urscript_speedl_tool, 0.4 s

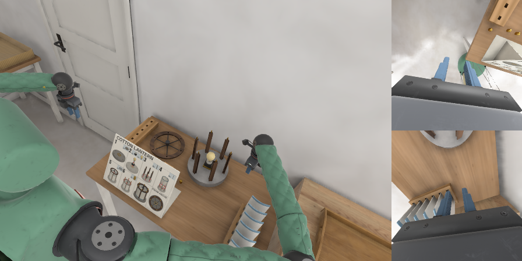R 388 948 645, 1 100 1, 65 -1 76, 26. L -549 899 890, 0 100 0, 90 0 -43, 36. Base. Camera 1981, 8 73 68, 99 -11 0

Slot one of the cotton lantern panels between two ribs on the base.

speedl(in_tool([-0.199, -0.111, 0.022, 0.01, 0.00, -0.24]), a=5) # right
rq_move(195) # right
speedl(in_tool([0.000, 0.001, 0.000, 0.00, 0.00, 0.00]), a=5) # left
rq_move(171) # left
set_base([0.000, 0.000, 0.000])
